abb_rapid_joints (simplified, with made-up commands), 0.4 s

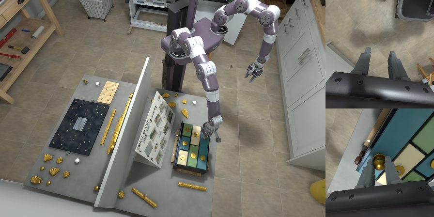R joints 17 68 19 53 0 39 169, 554 -334 133, 1 0 -100, -10 -100 0, 26. L joints 10 38 42 84 1 16 73, 422 254 151, 0 0 -100, -99 10 0, 41. Torso joints 934. Base. Camera 703 -849 1255, -37 32 -87, 61 79 3
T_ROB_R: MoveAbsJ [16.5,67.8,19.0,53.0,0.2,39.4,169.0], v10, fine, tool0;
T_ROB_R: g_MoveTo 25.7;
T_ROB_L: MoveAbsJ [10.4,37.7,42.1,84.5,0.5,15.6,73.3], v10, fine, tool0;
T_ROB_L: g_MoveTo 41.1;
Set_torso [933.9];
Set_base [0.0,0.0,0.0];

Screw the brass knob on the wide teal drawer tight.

T_ROB_R: MoveAbsJ [16.5,67.9,18.9,52.8,0.2,39.5,169.0], v10, fine, tool0;
T_ROB_R: g_MoveTo 39.1;
Set_base [0.2,-0.1,0.0];
